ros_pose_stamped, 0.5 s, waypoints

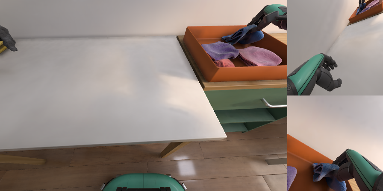R 781 -497 887, 57 -7 -82, 81 -10 58, 4, tips 12 34 125, 22 52 126, 1 52 128, -13 48 122, -27 49 109. L 516 403 927, 12 -9 -99, -84 52 -15, 40, tips 15 -20 124, 21 -74 125, 4 -74 125, -13 -75 122, -28 -77 109. Base. Head 0 32. Camera 246 0 1085, 59 0 -81, 0 -100 0
right_pose: {position: {x: 0.7812, y: -0.4965, z: 0.8873}, orientation: {x: 0.714, y: 0.631, z: 0.201, w: 0.227}}
right_gripper: {position: 0.0037}
right_thumb: {thumb_x: 0.0123, thumb_y: 0.0336, thumb_z: 0.1252}
right_index: {index_x: 0.0218, index_y: 0.0524, index_z: 0.1263}
right_middle: {middle_x: 0.0011, middle_y: 0.0523, middle_z: 0.1277}
right_ring: {ring_x: -0.0127, ring_y: 0.0480, ring_z: 0.1224}
right_little: {little_x: -0.0274, little_y: 0.0488, little_z: 0.1093}
left_pose: {position: {x: 0.5156, y: 0.4032, z: 0.9268}, orientation: {x: -0.483, y: 0.872, z: -0.068, w: 0.033}}
left_gripper: {position: 0.0396}
left_thumb: {thumb_x: 0.0148, thumb_y: -0.0196, thumb_z: 0.1242}
left_index: {index_x: 0.0209, index_y: -0.0740, index_z: 0.1254}
left_middle: {middle_x: 0.0041, middle_y: -0.0744, middle_z: 0.1252}
left_ring: {ring_x: -0.0128, ring_y: -0.0746, ring_z: 0.1217}
left_little: {little_x: -0.0278, little_y: -0.0769, little_z: 0.1092}
base: {forward: 0.0000, left: 0.0000, turn_left: 0.000}
head: {pan: -0.001, tilt: 0.559}

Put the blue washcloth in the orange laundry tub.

right_pose: {position: {x: 0.7729, y: -0.4956, z: 0.8846}, orientation: {x: 0.715, y: 0.637, z: 0.191, w: 0.215}}
right_gripper: {position: 0.0000}
right_thumb: {thumb_x: 0.0198, thumb_y: 0.0728, thumb_z: 0.1061}
right_index: {index_x: 0.0186, index_y: 0.0297, index_z: 0.1154}
right_middle: {middle_x: 0.0053, middle_y: 0.0370, middle_z: 0.1193}
right_ring: {ring_x: -0.0125, ring_y: 0.0478, ring_z: 0.1219}
right_little: {little_x: -0.0275, little_y: 0.0496, little_z: 0.1092}
left_pose: {position: {x: 0.5155, y: 0.4032, z: 0.9269}, orientation: {x: -0.483, y: 0.872, z: -0.068, w: 0.034}}
left_gripper: {position: 0.0400}
left_thumb: {thumb_x: 0.0149, thumb_y: -0.0194, thumb_z: 0.1242}
left_index: {index_x: 0.0209, index_y: -0.0738, index_z: 0.1254}
left_middle: {middle_x: 0.0038, middle_y: -0.0750, middle_z: 0.1252}
left_little: {little_x: -0.0277, little_y: -0.0765, little_z: 0.1091}
